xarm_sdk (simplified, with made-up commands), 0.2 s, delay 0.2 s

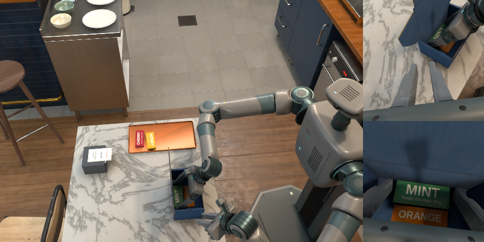R 719 -45 33, 56 -9 -82, -15 -99 0, 124. L 668 172 203, 35 -53 -77, -83 -55 0, 24. Base. Camera 870 715 1439, -15 -64 -75, -97 23 -1
right.set_servo_cartesian([718.9, -44.7, 33.2, 179.7, -34.7, -8.5])
right.set_gripper_position(827)
left.set_servo_cartesian([667.8, 171.8, 203.3, 179.9, -39.9, -56.3])
left.set_gripper_position(158)
base.move(0.0, 0.0, 0.0)

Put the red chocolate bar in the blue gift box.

right.set_servo_cartesian([710.7, -44.3, 64.5, 179.7, -34.7, -8.5])
left.set_servo_cartesian([667.7, 171.7, 203.4, 179.9, -39.8, -56.4])
base.move(0.0, 0.1, 0.0)
